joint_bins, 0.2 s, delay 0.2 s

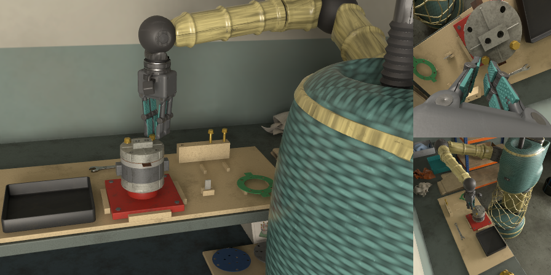R joints 112 37 76 112 106 84 -37, 660 -65 181, 0 0 -100, 95 32 0, 19. Torso joints 552. Base. Camera -247 658 642, 66 -65 -38, -69 -72 3

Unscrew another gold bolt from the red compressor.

133 127 123 132 129 124 205 16 128 128 128 128
